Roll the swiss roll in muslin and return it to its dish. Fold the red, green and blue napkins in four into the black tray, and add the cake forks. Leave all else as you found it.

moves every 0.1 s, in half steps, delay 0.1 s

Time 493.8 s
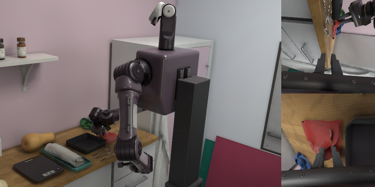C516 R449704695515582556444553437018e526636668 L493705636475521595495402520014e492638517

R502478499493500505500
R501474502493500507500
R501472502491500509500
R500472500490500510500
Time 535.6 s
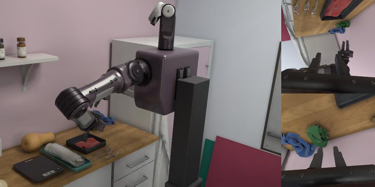C516 R429666720464588530425492434026e530637670 L449654627512536593408468524039e442588499

R492488535508482494500 L473470514496500473503
R494490533507484495500 L475474513496500476500
R493490529507486495500 L476476512497502478503
R494490526505486497500 L479478512498502480500
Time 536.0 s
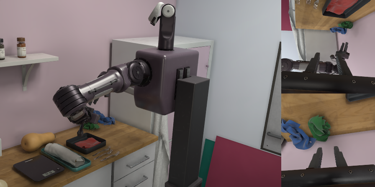C516 R426664726464588531433499426029e528634674 L443649630518536592405484525045e441587500

R494492523505488497500 L482482510497500482500
R495494518505490497500 L486484508498500487500
R498494514503492498500 L492488506498500490505
R500494510502496499500 L495490503498500494500
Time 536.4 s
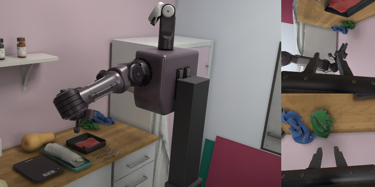C516 R424663731464588531440503420029e525631677 L438646632523534591404497526050e441590500

R502496506502498499500 L498494501499500496500
R502498503500498500500 L500496500
hold
L504498499
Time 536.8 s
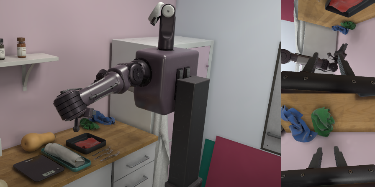C516 R424662733464588530441504419029e524629678 L437645633524534591403500526050e441592501

hold
hold
hold
L504498499
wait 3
R504506499e499502508 L504506499e501516502
R504520499e499516508 L504522499e501530502
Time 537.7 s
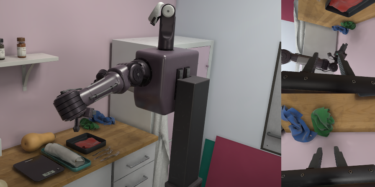C516 R424663732464588530441504419029e524629678 L437645633524534591403500526050e441592501

R503536500e498532504 L504536499e501544502
R503548500e498540501 L503546500e502554503
R503550500e498540501 L502548499e502556503
R504544499e500538503 L503544498e502552503
